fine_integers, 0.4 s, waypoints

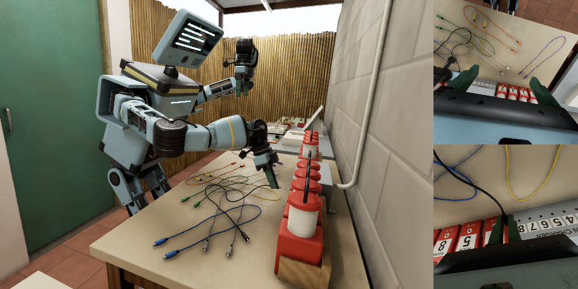R 633 -147 78, 42 -3 -91, 3 100 -1, 11. L 414 126 384, 0 0 -100, 0 100 0, 110. Base. Camera 728 -930 413, -37 90 -25, 92 39 3
63303,-14687,7793,407,27094,-270,1113,41397,12604,38363,-28,31393,-20,11000,0,0,0

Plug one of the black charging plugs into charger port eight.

64325,-11727,5622,-66,27095,-166,0,41420,12606,38316,-27,31393,-28,11000,22,-9,0
